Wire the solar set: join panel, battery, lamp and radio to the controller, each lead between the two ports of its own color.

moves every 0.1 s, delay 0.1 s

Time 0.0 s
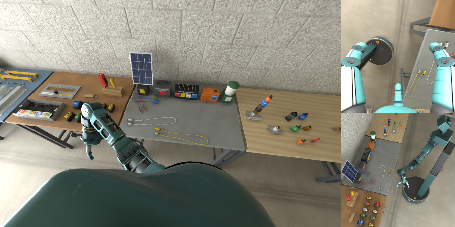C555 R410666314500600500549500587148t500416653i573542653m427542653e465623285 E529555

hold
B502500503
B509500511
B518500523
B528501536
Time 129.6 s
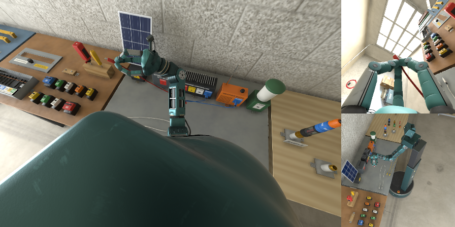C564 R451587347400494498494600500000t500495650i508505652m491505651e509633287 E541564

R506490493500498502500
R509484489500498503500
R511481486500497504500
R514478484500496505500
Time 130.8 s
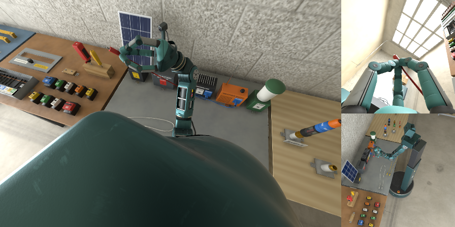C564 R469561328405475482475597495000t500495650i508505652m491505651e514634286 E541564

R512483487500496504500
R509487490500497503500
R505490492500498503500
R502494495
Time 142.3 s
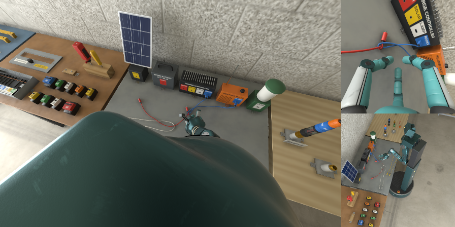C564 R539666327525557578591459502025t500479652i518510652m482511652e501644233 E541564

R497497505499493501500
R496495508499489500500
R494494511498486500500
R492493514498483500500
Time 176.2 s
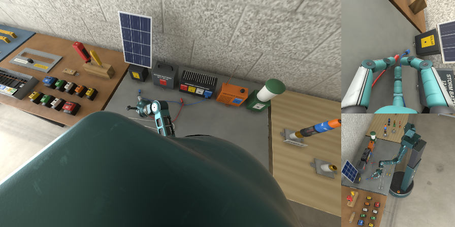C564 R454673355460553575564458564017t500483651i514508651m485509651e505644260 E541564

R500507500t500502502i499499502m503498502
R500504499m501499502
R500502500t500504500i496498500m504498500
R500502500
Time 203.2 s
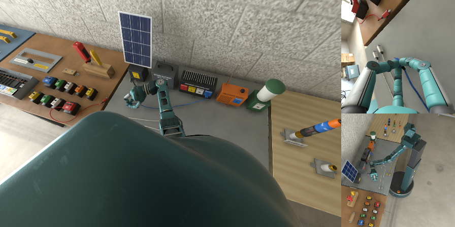C564 R438667349433573487572568513002t500496647i510506650m490506650e501629294 E541564

R519478499500507502500t500508495i474488481m526488481
R530476497500511503500t500506497i474488481m526488481
R540477493501515504500i473488480m527488480
R546478491501517505500i473488480m527488480
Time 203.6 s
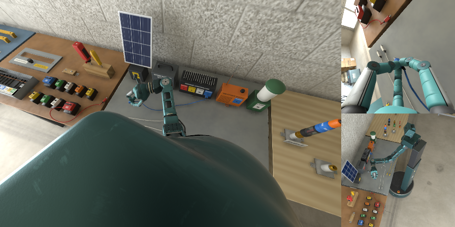C564 R449658348429571498570571503001t500497646i510506650m490506650e507635284 E541564

R549482490501519505500t500505497i473488480m527488480
R550484490500519505500i473488480m527488480
R550486489500519505500i473488480m527488480
R550488489501518504500i473489480m527489480
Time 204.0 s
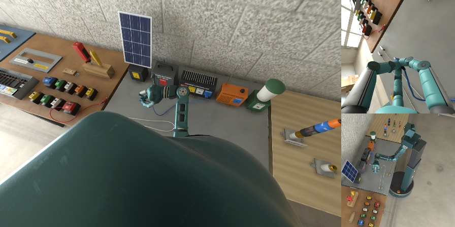C564 R467651345426566516565575488001t500497646i510506650m490506650e513642268 E541564

R550490489501518503500i473489480m528489480
R551490489501518503500t500504498i472489480m528489480
R551491488501518502500i472489480m528489480
R551493488501517502500i472489479m528489479
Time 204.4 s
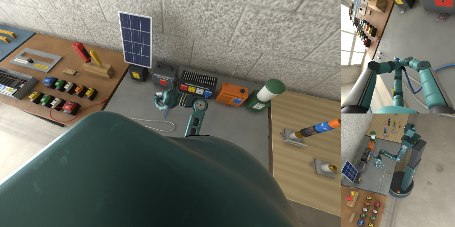C564 R488647341430562536556579473001t500497646i510506650m490506650e515644256 E541564

R551494487501517501500i472489479m528489479
R551495487501517500500i472489479m528489479
R550496486501517499500t500503498i472489479m528489479
R550497486501516499500i471489479m529489479
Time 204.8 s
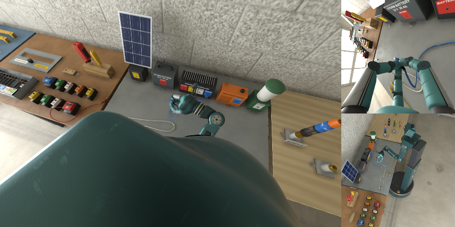C564 R509644336440560553546580462001t500497646i510506650m490506650e514645249 E541564

R551498486502516498500t500503499i471489479m529489479
R551499486502515497500i471489478m529489478
R551500486503515495500t500503499i471489478m529489478
R551501486503515494500i471489478m529489478
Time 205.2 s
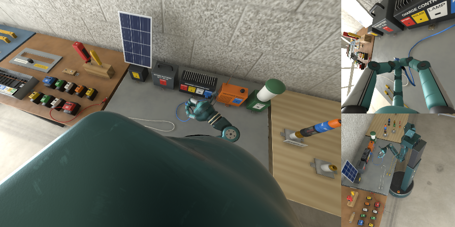C564 R530643330455560566539580455001t500497647i510506650m490506650e514645247 E541564

R551502486503515492500i471489478m529489478
R551504486504514490500t500502499i471489478m529489478
R550505487504514486500i470489478m530489478
R549507488504513483500i470489478m530489478
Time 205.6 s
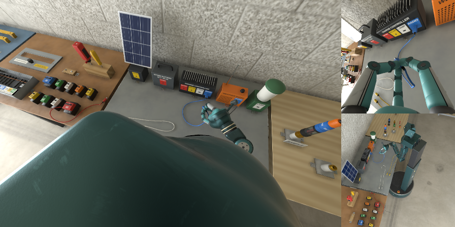C564 R552644325476559577539578452001t500497647i510506650m490506650e515645246 E541564

R547508489504513480500i470490477m530489477
R545510490504513477500i471490478m529490478
R539511493504512476500i470490477m529490478
R535512496503511475500t500501499i470490477m529490478
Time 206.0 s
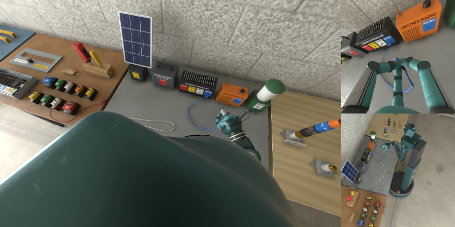C564 R572647321508557582551568448001t500497647i510506650m490506650e515645246 E541564

R531512498502511474500t500501500i470490478m529490478
R528512500501511474500i471490479m529490479
R524513503500511475500i471491479m529491479
R522513505499511475500t500501500i471490478m529490479
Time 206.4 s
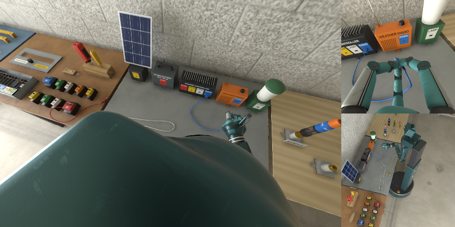C564 R586653320543544579565546440001t500497647i510506650m490506650e511645245 E541564

R519514508498511475500i470490477m529490478
R516514510497512475500i470490477m529490478
R513515514497512475500i470491478m529491479
R510515516496513476500i471491478m529491479
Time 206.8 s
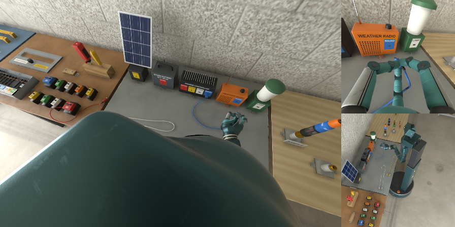C564 R593657323565529570566524429001t500497647i510506650m490506650e507645243 E541564

R506515520496513478500t500500501i470491478m529491479
R502515523496513480500i470490477m530491478
R500514526496511485500i470491477m530491478
R499513526497508490500i470491478m530491478
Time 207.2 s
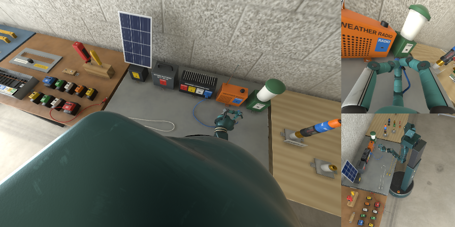C564 R596663332582510556556501417001t500496647i510506650m490506650e509645244 E541564

R501509522498505495500i470491478m529491478
R502507516i470491478m530491479
R501503509t500499500i470491477m530491478
R500501503500500500500i470491477m530491478
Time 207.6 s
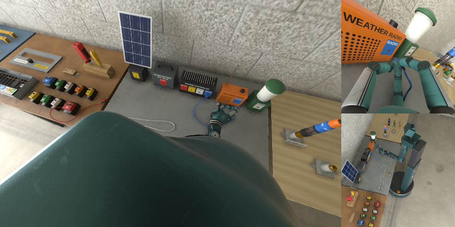C564 R596667339586506550551496414001t500496647i510506650m490506650e513645248 E541564

Rt500499501i470491478m529491479
Ri471492479m529492479
Ri471492479m529492479
R501500503i470492479m530492479
